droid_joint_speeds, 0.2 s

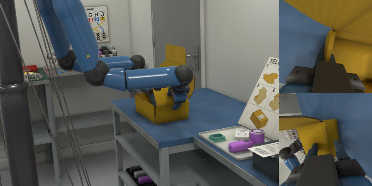R joints 17 9 82 52 -95 -9, 508 -165 102, 16 77 -62, 0 -63 -78, 58. L joints -18 6 85 -7 -72 20, 525 96 24, 34 1 -94, 1 -100 0, 14. Torso joints 809. Base. Camera -187 -1658 534, 33 91 -23, 93 -36 -6

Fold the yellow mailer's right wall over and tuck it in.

[-0.35, -0.12, 0.30, -0.34, 0.21, 0.27, 0.38, 0.00, 0.00, 0.00, 0.00, 0.00, 0.00, 0.88, 0.000, 0.000, 0.000, 0.00]
